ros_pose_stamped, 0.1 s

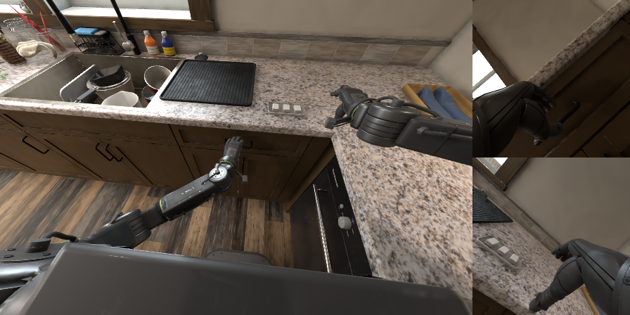R 550 -247 1037, 52 -3 -85, 85 -5 52, 81, tips 13 -10 103, 18 89 104, 3 90 105, -10 90 102, -23 88 86. L 553 33 816, 70 -14 -70, -68 14 -72, 30, tips 12 -18 104, 18 -61 106, 3 -60 105, -11 -60 102, -23 -62 92. Base. Head 6 54. Camera 125 6 1343, 58 6 -81, 10 -100 0
right_pose: {position: {x: 0.5504, y: -0.2473, z: 1.0371}, orientation: {x: 0.702, y: 0.659, z: 0.186, w: 0.196}}
right_gripper: {position: 0.0806}
right_thumb: {thumb_x: 0.0126, thumb_y: -0.0101, thumb_z: 0.1032}
right_index: {index_x: 0.0178, index_y: 0.0891, index_z: 0.1042}
right_middle: {middle_x: 0.0031, middle_y: 0.0896, middle_z: 0.1052}
right_ring: {ring_x: -0.0105, ring_y: 0.0902, ring_z: 0.1021}
right_little: {little_x: -0.0235, little_y: 0.0882, little_z: 0.0855}
left_pose: {position: {x: 0.5528, y: 0.0332, z: 0.8159}, orientation: {x: -0.584, y: 0.712, z: -0.300, w: 0.247}}
left_gripper: {position: 0.0298}
left_thumb: {thumb_x: 0.0117, thumb_y: -0.0178, thumb_z: 0.1038}
left_index: {index_x: 0.0179, index_y: -0.0608, index_z: 0.1060}
left_middle: {middle_x: 0.0032, middle_y: -0.0595, middle_z: 0.1051}
left_ring: {ring_x: -0.0105, ring_y: -0.0599, ring_z: 0.1022}
left_little: {little_x: -0.0233, little_y: -0.0616, little_z: 0.0920}
base: {forward: 0.0000, left: 0.0000, turn_left: 0.000}
head: {pan: 0.100, tilt: 0.948}

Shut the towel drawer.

right_pose: {position: {x: 0.5505, y: -0.2476, z: 1.0372}, orientation: {x: 0.702, y: 0.659, z: 0.185, w: 0.196}}
right_thumb: {thumb_x: 0.0128, thumb_y: -0.0101, thumb_z: 0.1037}
right_index: {index_x: 0.0177, index_y: 0.0893, index_z: 0.1042}
right_middle: {middle_x: 0.0029, middle_y: 0.0900, middle_z: 0.1052}
right_ring: {ring_x: -0.0104, ring_y: 0.0897, ring_z: 0.1021}
right_little: {little_x: -0.0231, little_y: 0.0879, little_z: 0.0854}
left_pose: {position: {x: 0.5302, y: 0.0371, z: 0.8373}, orientation: {x: -0.584, y: 0.712, z: -0.301, w: 0.247}}
left_gripper: {position: 0.0371}
left_thumb: {thumb_x: 0.0122, thumb_y: -0.0126, thumb_z: 0.1038}
left_index: {index_x: 0.0179, index_y: -0.0654, index_z: 0.1049}
left_middle: {middle_x: 0.0032, middle_y: -0.0653, middle_z: 0.1051}
left_ring: {ring_x: -0.0105, ring_y: -0.0657, ring_z: 0.1022}
left_little: {little_x: -0.0233, little_y: -0.0669, little_z: 0.0920}
base: {forward: 0.0000, left: -0.0001, turn_left: 0.000}
